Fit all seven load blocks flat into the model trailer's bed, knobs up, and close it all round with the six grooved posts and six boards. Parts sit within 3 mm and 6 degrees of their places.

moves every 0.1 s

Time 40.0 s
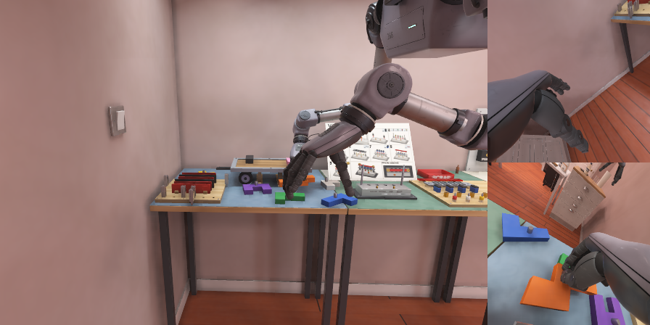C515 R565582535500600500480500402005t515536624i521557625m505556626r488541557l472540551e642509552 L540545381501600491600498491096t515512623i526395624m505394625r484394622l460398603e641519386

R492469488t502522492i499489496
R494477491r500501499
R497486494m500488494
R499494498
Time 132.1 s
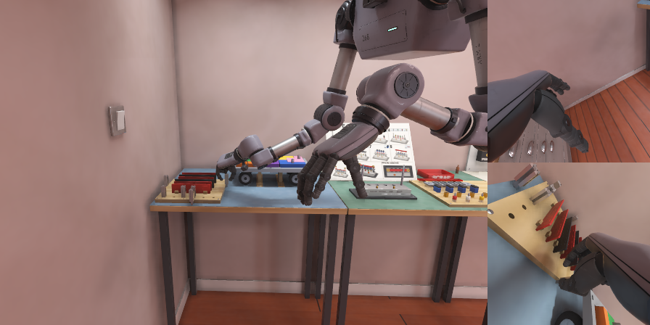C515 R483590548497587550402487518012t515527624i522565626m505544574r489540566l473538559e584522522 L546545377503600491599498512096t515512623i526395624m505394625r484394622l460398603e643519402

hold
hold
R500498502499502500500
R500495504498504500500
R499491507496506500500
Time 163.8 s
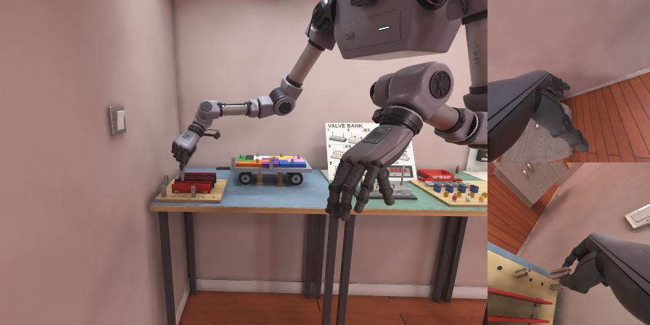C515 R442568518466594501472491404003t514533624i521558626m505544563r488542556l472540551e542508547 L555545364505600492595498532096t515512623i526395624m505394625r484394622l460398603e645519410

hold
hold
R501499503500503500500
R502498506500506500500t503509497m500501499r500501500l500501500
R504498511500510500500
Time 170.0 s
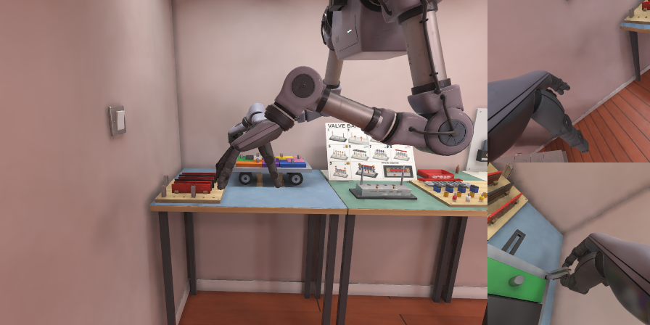C515 R493567609500594534405489529004t514533624i521558626m505545563r488543556l472541551e594511566 L506545395501600491600498491096t515512623i526395624m505394625r484394622l460398603e607519400

R500503500t503509498
R500503500
R500503500
R500503500
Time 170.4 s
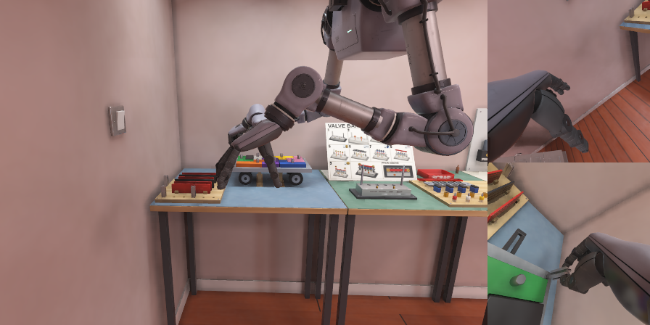C515 R493568609500594534405489529004t515533624i521558626m505545563r488543556l472541551e594511565 L506545395501600490600498491096t515512623i526395624m505394625r484394622l460398603e607519400

hold
hold
hold
R500503500
R500506500
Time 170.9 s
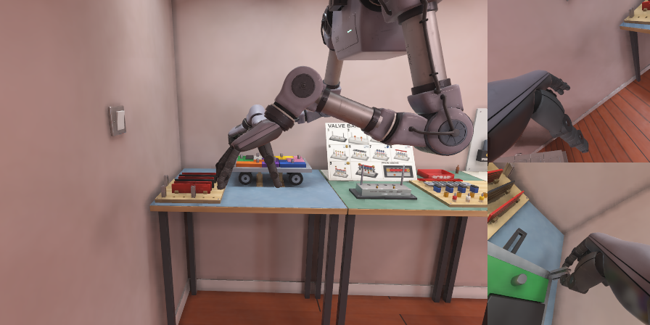C515 R493569609500594534405489529004t515533624i521558626m505545563r488543556l472541551e594511565 L506545395501600491600498491096t515512623i526395624m505394625r484394622l460398603e607519400

R500507500
R500507500
hold
hold
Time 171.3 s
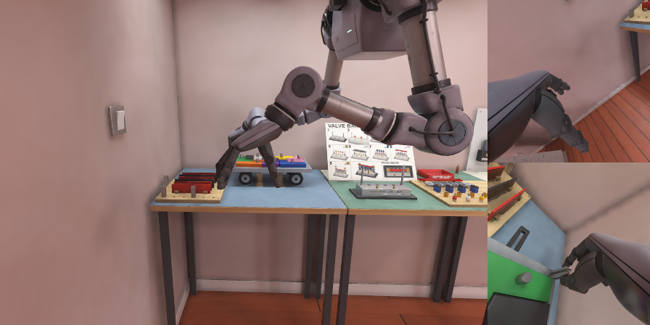C515 R493571609500594534405489529004t515533624i521558626m505545563r488543556l472541551e593512564 L506545395501600490600498491096t515512623i526395624m505394625r484394622l460398603e607519400

hold
R500501500t501506498i499493498
Rt501502499i500498499
Rt500499500i500500499
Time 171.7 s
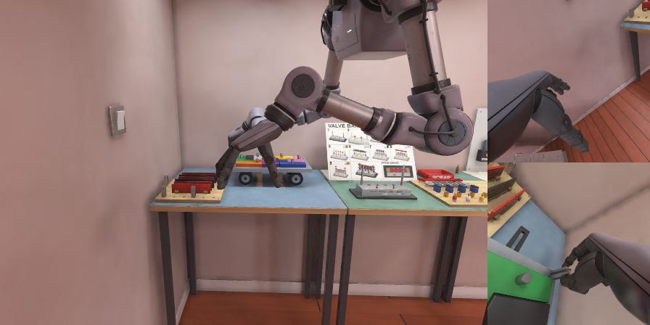C515 R493572609500594534405489529004t514532624i521558626m505545563r488543556l472541551e593512564 L506545395501600491600498491096t515512623i526395624m505394625r484394622l460398603e607519400

Ri500501500
R500500500t500499500
Ri500501500
Rt500497500i500503500
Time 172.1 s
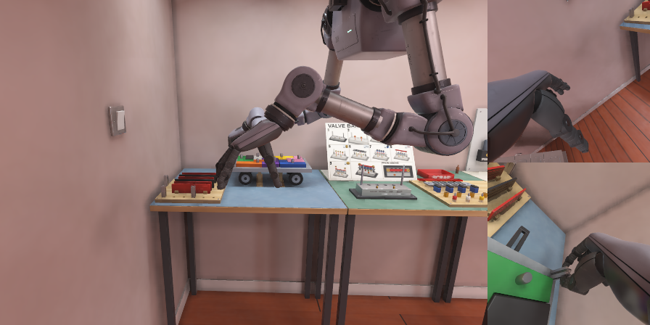C515 R493572609500594534405489529007t514531624i522560626m505545563r488543556l472541551e593512564 L506545395501600491600498491096t515512623i526395624m505394625r484394622l460398603e607519400

Rt501495500i501507500m500499503r500499503l500499502
Ri501506500m500498507r500499505l501498505
Rt500498500i500503500m500498507r500499505l501498506
Rm500499507r500499505l500498505
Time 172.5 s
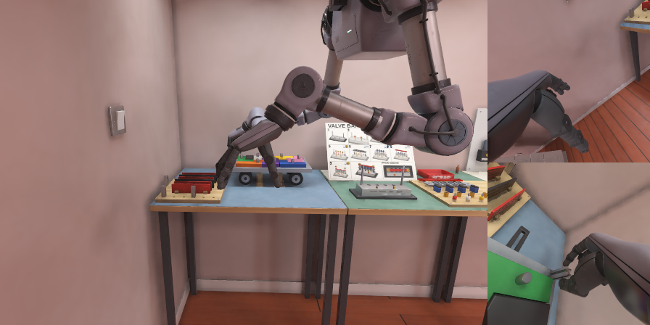C515 R493572609500594534405489529013t515527624i522566626m505543569r488542561l473538556e593512564 L506545395501600491600498491096t515512623i526395624m505394625r484394622l460398603e607519400

Rt500501500m500500505r500499505l500499503
Rr500499504l500500502
hold
Rm500500501r500499501l500500501
R500499500
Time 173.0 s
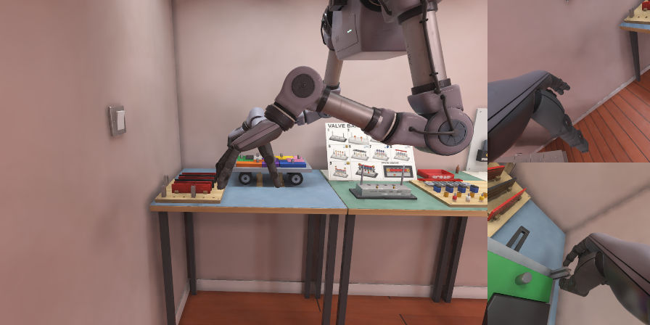C515 R493572609500594534405489529012t515527624i522566626m505543574r489540566l473538559e593512564 L506545395501600491600498491096t515512623i526395624m505394625r484394622l460398603e607519400

R500492500
R500484500
R499473498500499500500
R498466494500497500500
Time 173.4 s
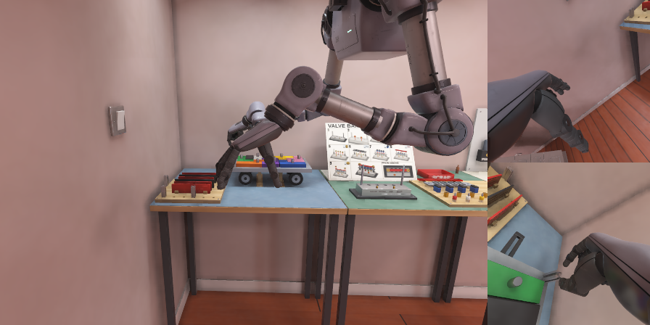C515 R493563608499594534405489528012t515527624i522566626m505543574r489540566l473538559e595510567 L506545395501600491600498491096t515512623i526395624m505394625r484394622l460398603e607519400

R494469485501492500500
R489478474501487500500
R485493463502482500500
R482504456502479500500
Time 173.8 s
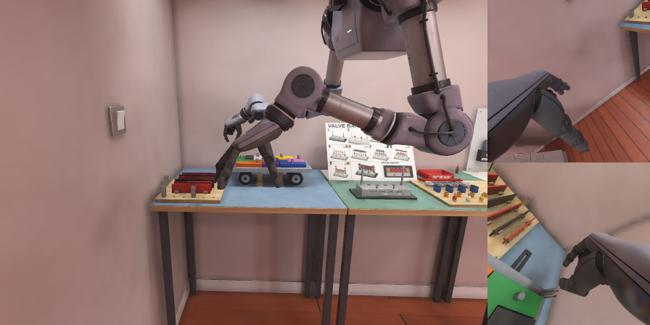C515 R488556596492593536401489507012t515527624i522566626m505543574r489540566l473538559e596510567 L506545395501600490600498491096t515512623i526395624m505394625r484394622l460398603e607519400

R481511453502477500500
R479514451502475500500
R480514452502476501500
R480514452502476501500
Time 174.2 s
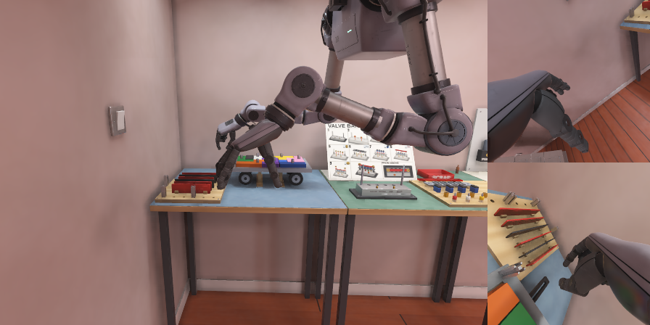C515 R478561575479592534405489472012t515527624i522566626m505543574r489540566l473538559e591517553 L506545395501600490600498491096t515512623i526395624m505394625r484394622l460398603e607519400

R481515452502476501500
R480515452502475502500
R480515453501475502500
R480514454501476502500
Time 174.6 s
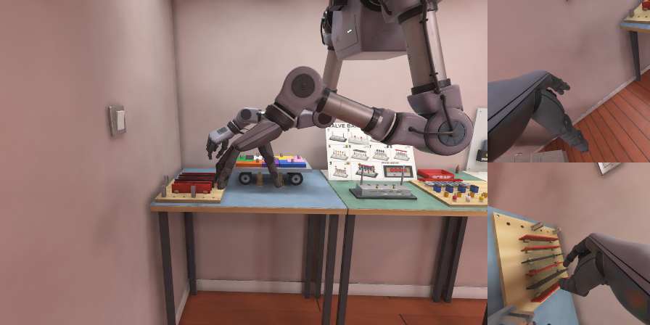C515 R469568554465590527422488439012t515527624i522566626m505543574r489540566l473538559e583521541 L506545395501600490600498491096t515512623i526395624m505394625r484394622l460398603e607519400

R480514454501476502500
R480515453501476502500
R481515454501476502500
R481514455501476502500
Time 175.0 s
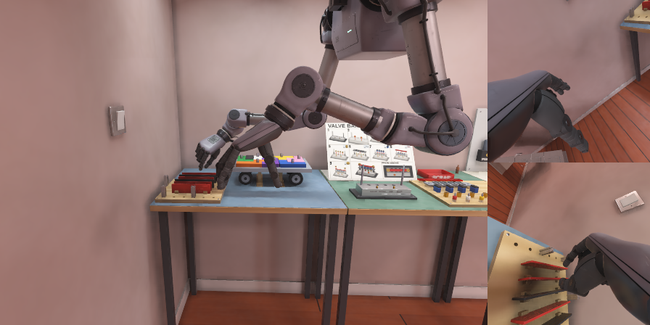C515 R460574533455588515448488415012t515527624i522566626m505543574r489540566l473538559e571521532 L506545395501600490600498491096t515512623i526395624m505394625r484394622l460398603e607519400

R482512459500478502500
R484510464500482502500
R489508475500487501500
R493506483500491500500
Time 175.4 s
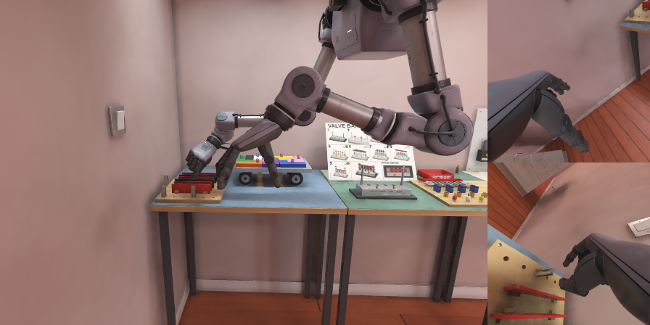C515 R454578519450587504471487405012t515527624i522566626m505543574r489540566l473538559e559518527 L506545395501600490600498491096t515512623i526395624m505394625r484394622l460398603e607519400

R496502493500495500500
R499501498
hold
hold
hold
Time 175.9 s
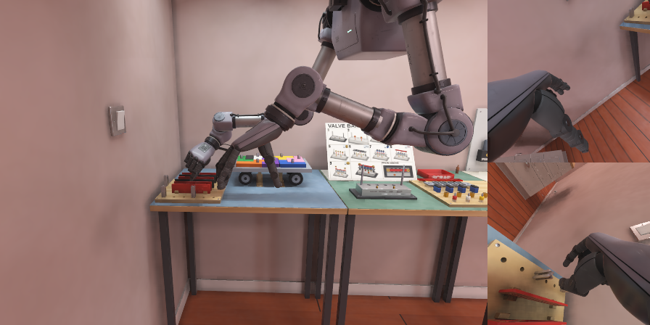C515 R453578518450587502473487405012t515527624i522566626m505543574r489540566l473538559e557517527 L506545395501600491600498491096t515512623i526395624m505394625r484394622l460398603e607519400

R501506500
R501513500
R501519500
R500520501
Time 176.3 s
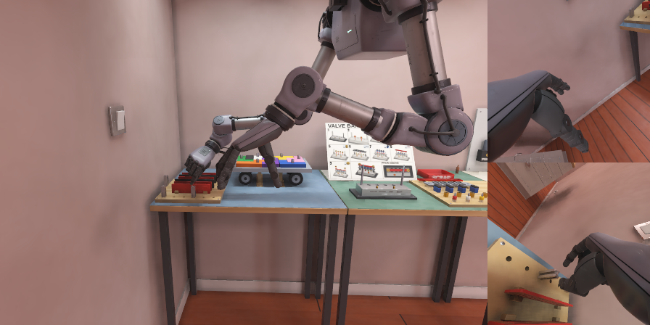C515 R453583518450587502473487405012t515527624i522566626m505543574r489540566l473538559e556517527 L506545395501600490600498491096t515512623i526395624m505394625r484394622l460398603e607519400

R500518500
R500514500
R501508500
hold
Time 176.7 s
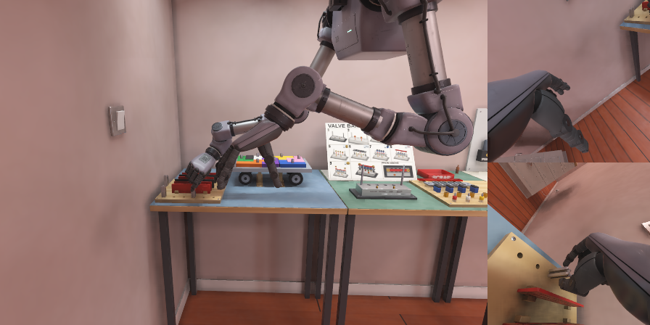C515 R453589518450587502473487405012t515527624i522566626m505543574r489540566l473538559e553516527 L506545395501600490600498491096t515512623i526395624m505394625r484394622l460398603e607519400

hold
Rt500501500i500497500
Rt500504500i499494500
hold
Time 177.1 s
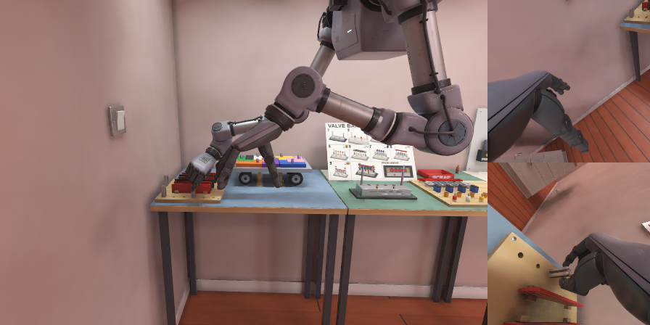C515 R453589518450587502473487405008t515530624i522562626m505543574r489540566l473538559e553516527 L506545395501600491600498491096t515512623i526395624m505394625r484394622l460398603e607519400

Rt500504500i499494499
Rt500503500i499494499
Rt500499500i500499500
Rt501504499i500496499m500500499r500500499
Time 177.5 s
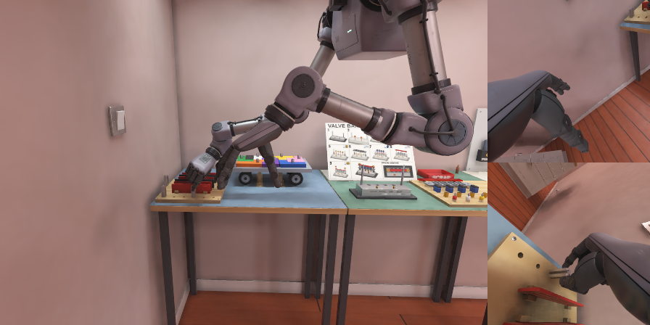C515 R453589518450587502473487405006t515530624i521559626m505543574r489540566l473538559e553516527 L506545395501600491600498491096t515512623i526395624m505394625r484394622l460398603e607519400

Rt501509498i499492497m500500497r500500497l500500497
hold
Rt501509498i499491497m500500497r500500497
Rm500500497r500500497l500500498
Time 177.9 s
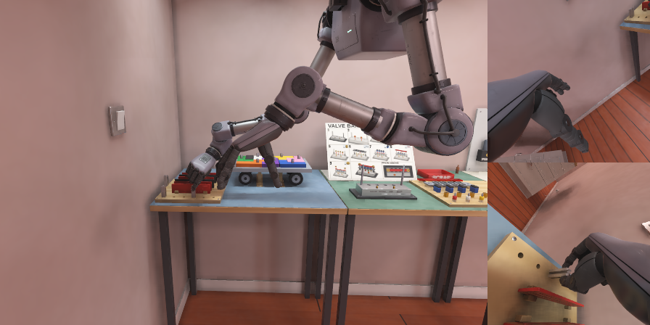C515 R453589518450587502473487405003t514532624i521558626m505543570r489540562l473538556e553516527 L506545395501600491600498491096t515512623i526395624m505394625r484394622l460398603e607519400

Rm500500497l500500498
Rm500500497r500500497l500500498
Rm500500497r500501497l500500498
R500495500
R500490500m500500497r500501498l500501498
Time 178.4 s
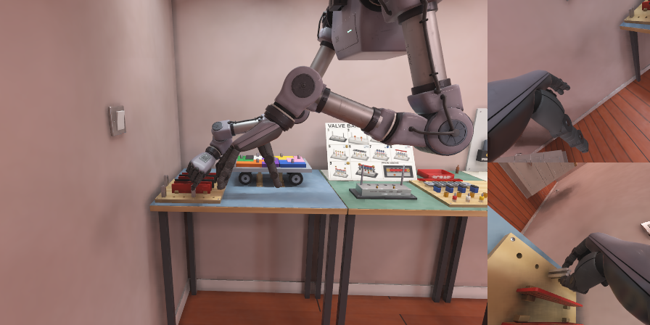C515 R453588518450587502473487405003t514532624i521558626m505543566r488541558l473538554e553516527 L506545395501600491600498491096t515512623i526395624m505394625r484394622l460398603e607519400

R500487500
R500486500
R499481500m500501498r500501499l500501499
R499476500
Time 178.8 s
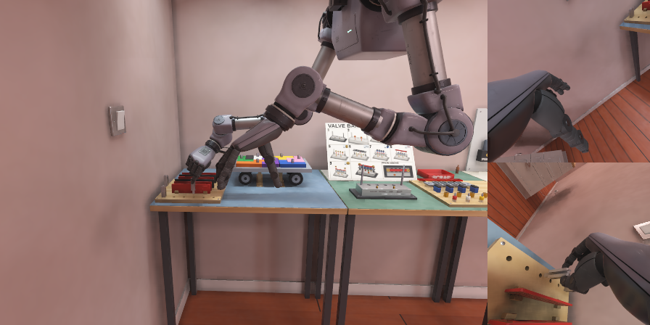C515 R453580518450587502473487405004t514532624i521558626m505544563r488542557l473539552e556517527 L506545395501600491600498491096t515512623i526395624m505394625r484394622l460398603e607519400

R500472500
R500471499
R500476500
R500484500
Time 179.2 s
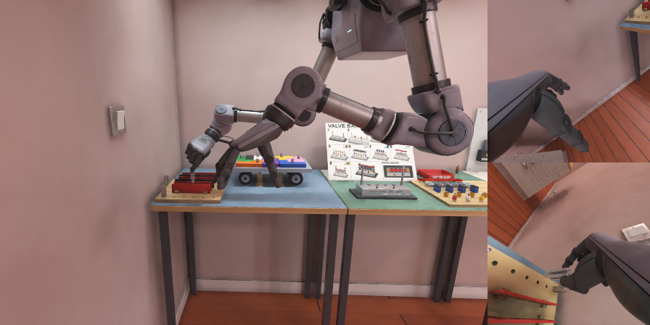C515 R453570518450587502473487405004t514532624i521558626m505544563r488542556l472539552e559518526 L506545395501600491600498491096t515512623i526395624m505394625r484394622l460398603e607519400

R500492500
hold
hold
hold
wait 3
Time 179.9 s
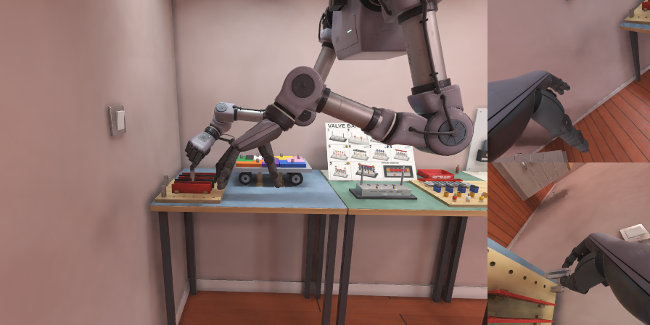C515 R453568518450587502473487405004t514532624i521558626m505544563r488542556l472539552e559518526 L506545395501600491600498491096t515512623i526395624m505394625r484394622l460398603e607519400

R499499499t503509497m500501500r500501499l500501499
hold
R500500500
hold
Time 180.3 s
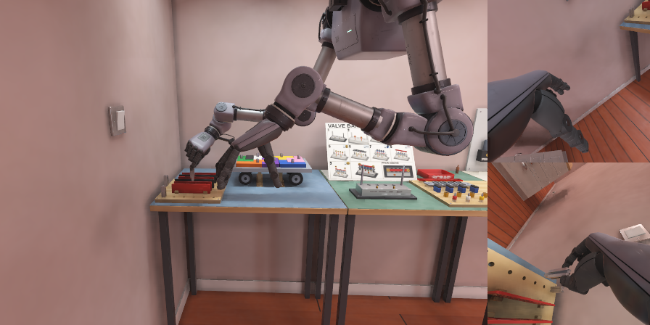C515 R453568518450587502473487405004t515532624i521558626m505545563r488543556l472540551e559518526 L506545395501600491600498491096t515512623i526395624m505394625r484394622l460398603e607519400

R500499500
R500492500
R500482500
R502471503500501501500
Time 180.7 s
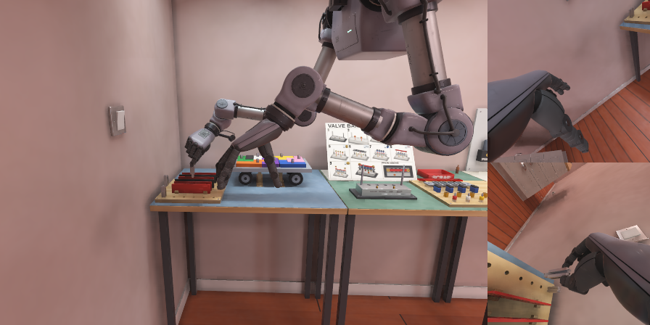C515 R453563518450587502473487405004t515532624i521558626m505545563r488543556l472540551e560518526 L506545395501600491600498491096t515512623i526395624m505394625r484394622l460398603e607519400

R506463506500503500500
R514466514500508500500
R522472523500513500500
R530484532500517500500
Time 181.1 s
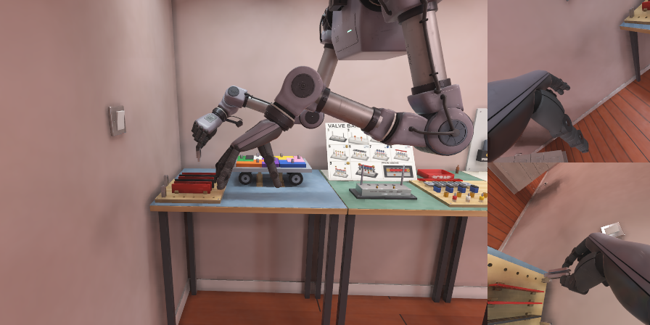C515 R461549525451586510460487409004t515532624i521558626m505545563r488543556l472540551e568520529 L506545395501600491600498491096t515512623i526395624m505394625r484394622l460398603e607519400

R534494537500520500500
R538499540500522500500
R538501539500522500500
R538502540501523500500
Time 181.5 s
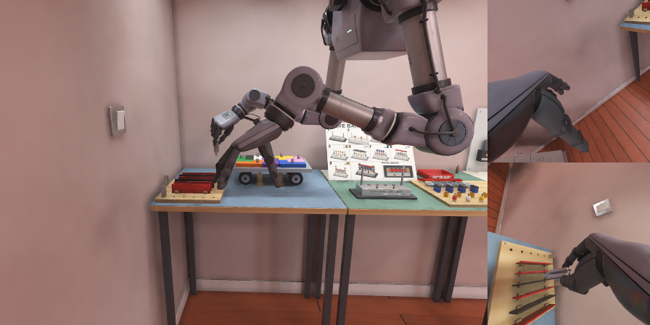C515 R477549543456587524433487427004t515532624i521558626m505545563r488543556l472540551e588522537 L506545395501600491600498491096t515512623i526395624m505394625r484394622l460398603e607519399

R537502540501523500500
R537502540500522500500
R537502541500522500500
R537502541501522500500
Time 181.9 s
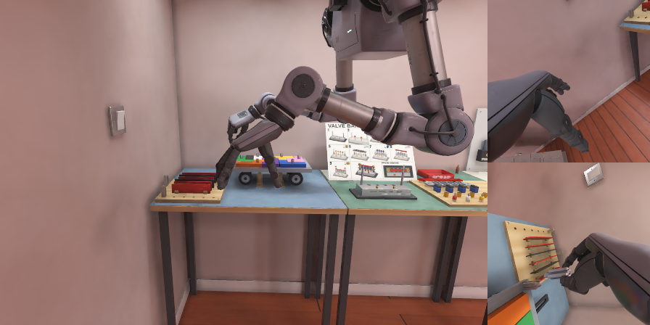C515 R493549560467587537413487453004t515532624i521558626m505545563r488543556l472540551e607517547 L506545395501600491600498491096t515512623i526395624m505394625r484394622l460398603e607519399

R537502541501523499500
R537502542501523499500
R537502542501523500500
R537502541501523500500
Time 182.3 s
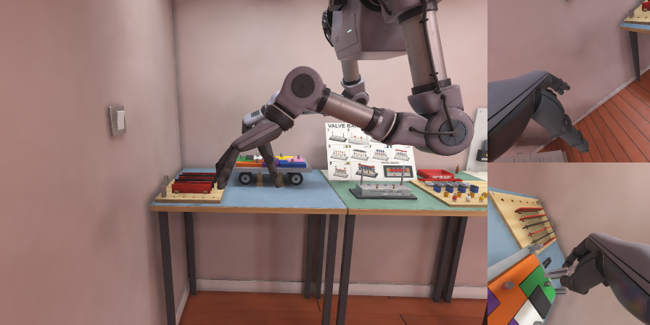C515 R510550578481587545402487484004t515533624i521558626m505545563r488543556l472540551e622506561 L506545395501600491600498491096t515512623i526395624m505394625r484394622l460398603e607519399

R537502541501523500500
R537502543501523499500
R537503543501522499500
R535508541501521500500
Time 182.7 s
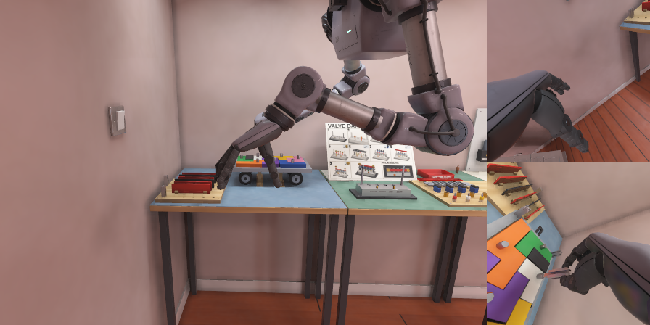C515 R526551595497587549402488516004t515533624i521558626m505545563r488543556l472540551e628488578 L506545395501600491600498491096t515512623i526395624m505394625r484394622l460398603e607519399

R531516537501520500500
R524526528501515500500
R515531516501509499500
R508529507500505499500
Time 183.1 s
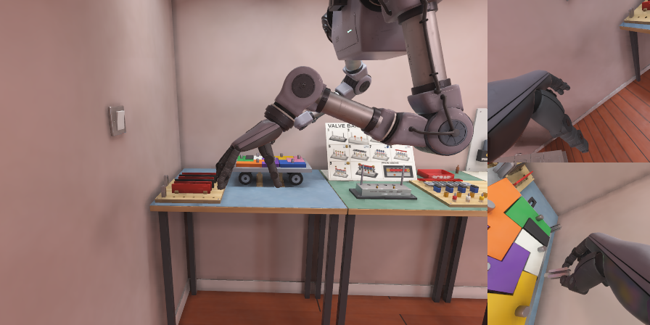C515 R535562605507587549407488534004t515533624i521558626m505545563r488543556l472540551e629488578 L506545395501600490600498491096t515512623i526395624m505394625r484394622l460398603e607519400

R503521503
R500510501
hold
hold
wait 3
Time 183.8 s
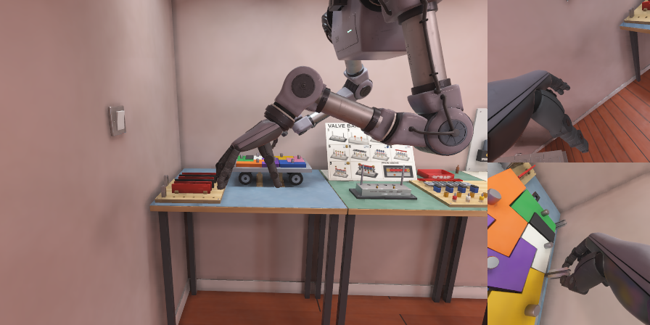C515 R536566606507587549407488535004t515533624i521558626m505545563r488543556l472540551e629493573 L506545395501600491600498491096t515512623i526395624m505394625r484394622l460398603e607519400

R501502501501500501500
R501503501502500502500
R501503500
R500502500
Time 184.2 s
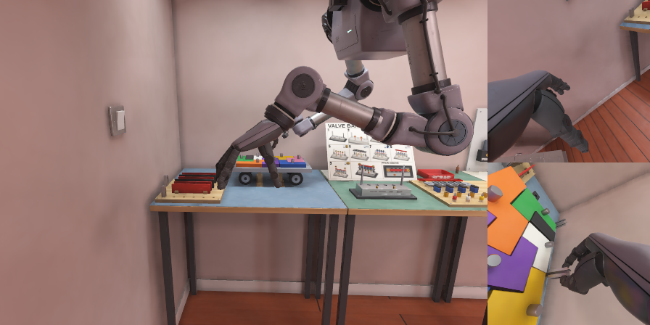C515 R536567606506586551407486534004t515533624i521558626m505545563r488543556l472540551e630494572 L506545395501600490600498491096t515512623i526395624m505394625r484394622l460398603e607519400

R500502501
R500503500
R500503500
R500503500
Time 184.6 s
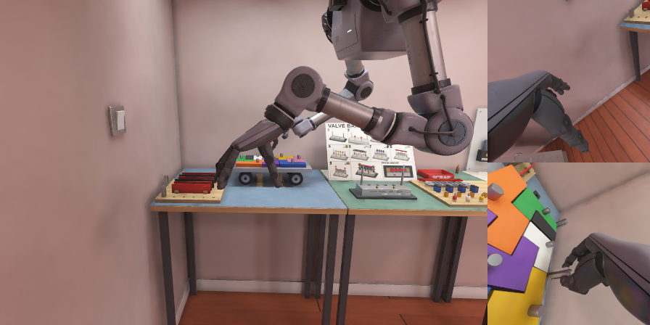C515 R536568606506586551407486534004t515533624i521558626m505545563r488543556l472540551e629494571 L506545395501600491600498491096t515512623i526395624m505394625r484394622l460398603e607519400

R500503500
hold
hold
hold
R501498500
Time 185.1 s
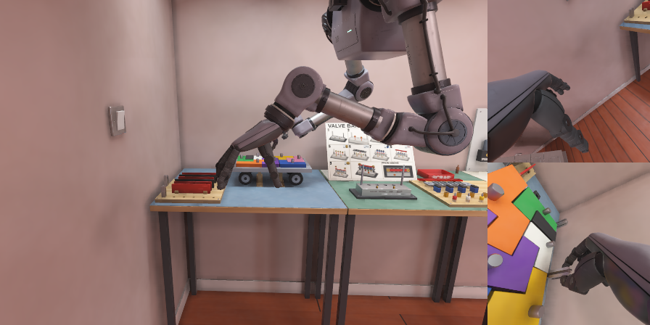C515 R536568606506586551407486534004t515533624i521558626m505545563r488543556l472540551e629495571 L506545395501600491600498491096t515512623i526395624m505394625r484394622l460398603e607519400

R501494500
R500494500
Rt502507499
hold
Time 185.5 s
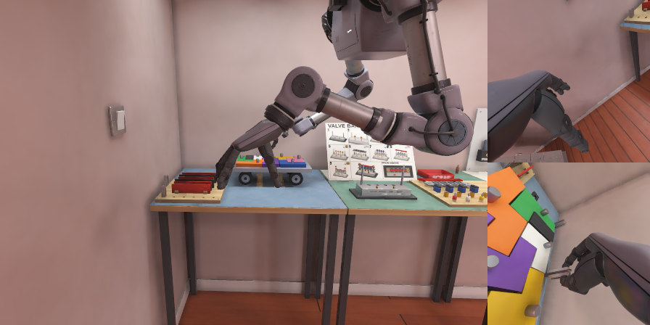C515 R536566606506586551407486534004t515532624i521558626m505545563r488543556l472540551e630493572 L506545395501600491600498491096t515512623i526395624m505394625r484394622l460398603e607519400

hold
hold
hold
hold
R500501501499500499500
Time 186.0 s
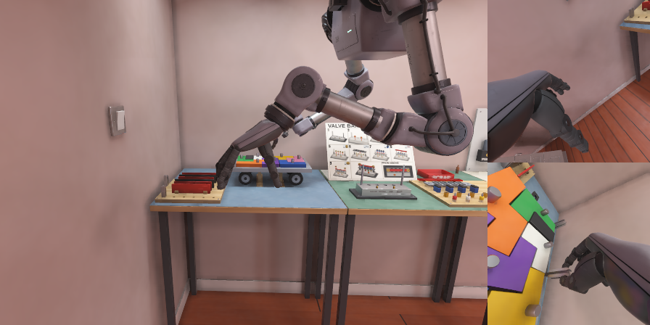C515 R536566606506586550407486534004t515532624i521558626m505545563r488543556l472540551e630493572 L506545395501600491600498491096t515512623i526395624m505394625r484394622l460398603e607519400

R500502501498500499500t502509497
R500502501
R500503500
R500503499
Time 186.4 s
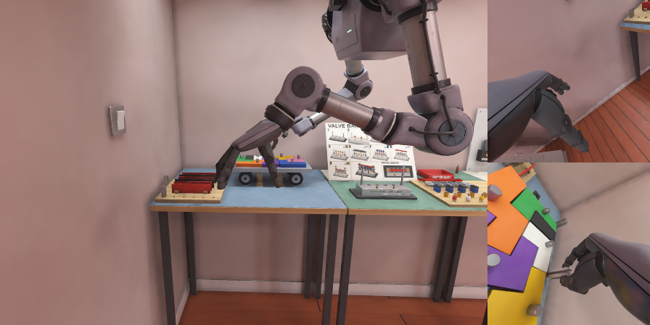C515 R536567606507587549407488535004t515532624i521558626m505545563r488543556l472540551e629493573 L506545395501600491600498491096t515512623i526395624m505394625r484394622l460398603e607519400

R500503499
R500503500
R500503501
hold
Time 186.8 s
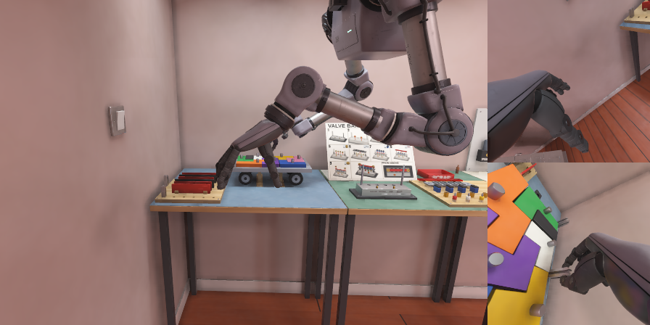C515 R536569606507587549407488535004t515532624i521558626m505545563r488543556l472540551e629494571 L506545395501600490600498491096t515512623i526395624m505394625r484394622l460398603e607519400

hold
hold
R500503500
R500506500
R500507499
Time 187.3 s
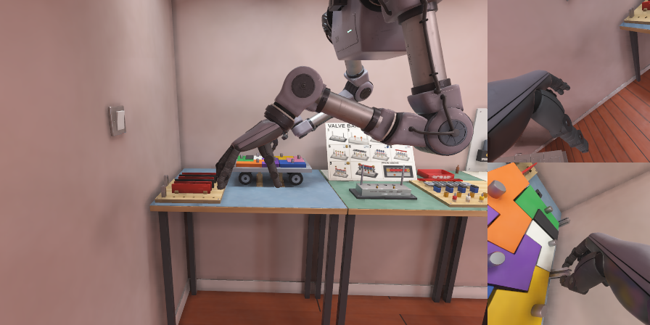C515 R536570606507587549407487535004t515532624i521558626m505545563r488543556l472540551e629495570 L506545395501600490600498491096t515512623i526395624m505394625r484394622l460398603e607519400

R500507499
hold
hold
hold
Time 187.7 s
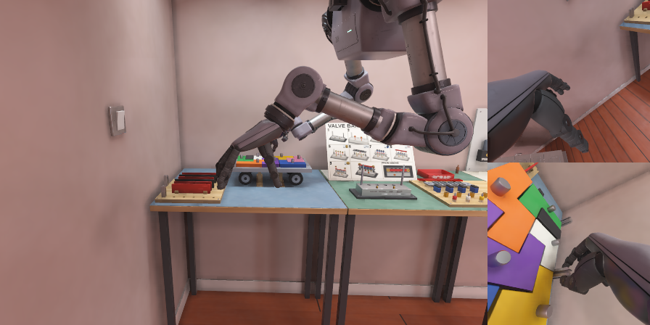C515 R536572606507587549407487535004t515532624i521558626m505545563r488543556l472540551e629497569 L506545395501600491600498491096t515512623i526395624m505394625r484394622l460398603e607519400

R500501500
Rt501506499i499494498
Rt501502499i500498499
Rt500499500i500501500
hold
Rt500499500i500501500
Ri500501500
Rt500497500i500503500
Rt501495500i501506500m500499503r500499503l500499502
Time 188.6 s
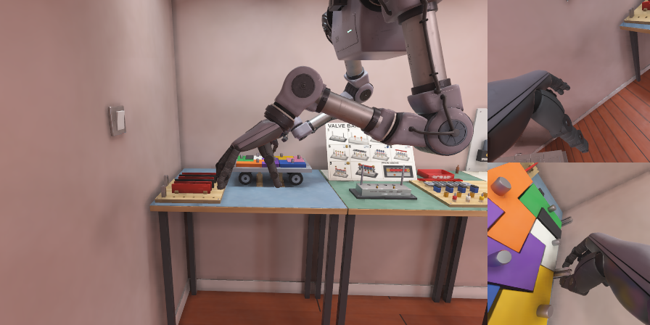C515 R536572606507587549407487535008t514530624i522560626m505545563r488543556l472540551e628497569 L506545395501600491600498491096t515512623i526395624m505394625r484394622l460398603e607519400

Rt501496500m500498507r500498506l500499504
Rt500499500m500498507r500498507l500499504
Rm500499507r500498506l500499505
Rm500500505r500499504l500499504
